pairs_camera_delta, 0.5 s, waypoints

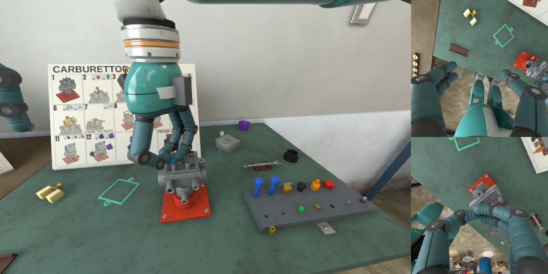R -60 39 233, -1 88 48, 49 -42 77, 0, tips 0 -8 130, 12 -1 127, -12 9 132. L -272 -9 146, 0 87 49, 88 -23 42, 80, tips 0 49 146, 12 -48 146, -12 -48 146. Base. Head -9 29. Camera 282, 0 -88 -48

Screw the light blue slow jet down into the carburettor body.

R: position x=+7 y=+0 z=+2 rotation rx=-0.2 ry=+54.6 rz=+30.0 thumb thumb_x=+0 thumb_y=+18 thumb_z=-14 index index_x=+0 index_y=-7 index_z=-5 middle middle_x=+0 middle_y=-20 middle_z=-12 | L: position x=+0 y=+0 z=+0 grip=+1 thumb thumb_x=+0 thumb_y=+0 thumb_z=+0 index index_x=+0 index_y=+0 index_z=+0 middle middle_x=+0 middle_y=+0 middle_z=+0 | base forward=+0 left=+0 turn_left=+0.0 | head pan=+0.1 tilt=-0.1
